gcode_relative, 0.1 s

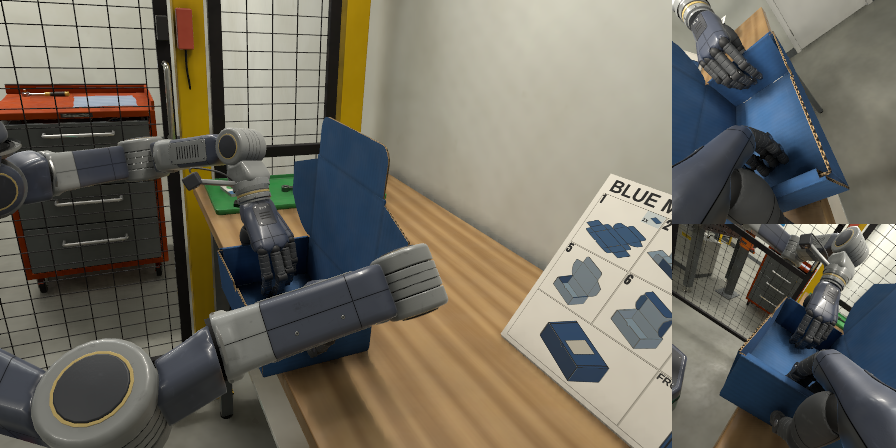R 575 -122 886, -16 17 -97, -20 96 20, 16, tips 15 37 122, 21 67 125, 4 68 125, -12 68 121, -28 67 109. L 523 98 870, -3 10 -99, -36 93 10, 78, tips 14 9 124, 20 -81 124, 4 -87 124, -12 -81 122, -27 -83 109. Base. Camera 453 -671 1321, 24 88 -40, 97 -24 6

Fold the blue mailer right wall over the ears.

T1 G91 G1 X0.2 Y-0.2 Z0.4 A0.9 B-0.1 C0.0 S0.0
T1 M100 (thumb) 0.0 0.5 -1.2
T2 G91 G1 X0.0 Y0.0 Z0.0 A0.0 B0.0 C0.0 S79.0
